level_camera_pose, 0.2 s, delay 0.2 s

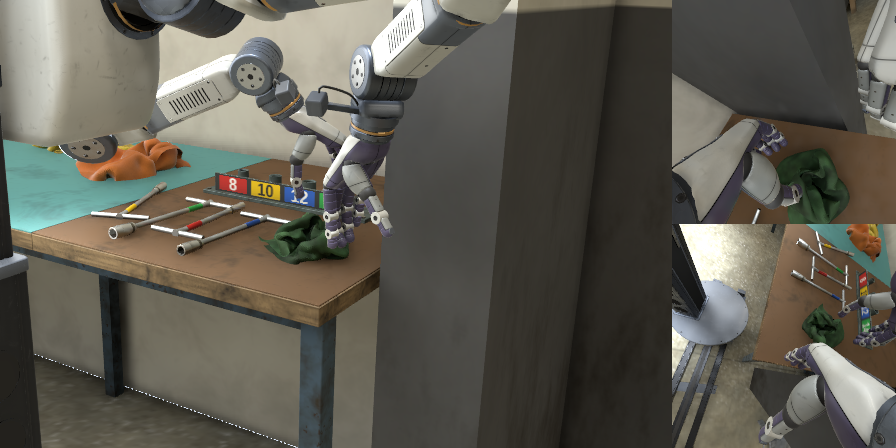R 43 337 1055, 25 92 -29, -56 39 73, 96, tips 15 -12 123, 21 106 124, 4 106 125, -13 107 122, -28 104 102. L -12 329 1265, 0 100 0, -95 0 -31, 60, tips 15 -9 124, 21 -84 126, 4 -84 125, -12 -85 122, -27 -87 109. Camera 439, 1 29 96, 100 -3 0
R511584514525592471444539573096t500500500i500500500m500500500r500500500l500500500 L497582566500600500405500469060t500500500i500500500m500500500r500500500l500500500

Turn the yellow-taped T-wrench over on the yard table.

L497581566500600500405500469062t500505501i498494501m500510497r500506498l500501500
